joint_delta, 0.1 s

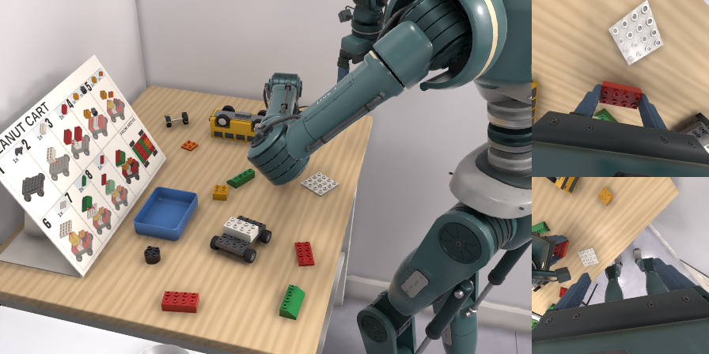R joints 121 -4 -134 107 -62 42 -94, 352 14 214, 0 0 -100, 0 -100 0, 110. L joints 30 41 -56 101 47 -87 -85, 396 211 44, 0 1 -100, -74 67 0, 63. Torso joints 466. Base. Camera -422 977 840, 61 -53 -59, -66 -76 1

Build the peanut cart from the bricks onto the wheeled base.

L509516529535517458568488 B500500500
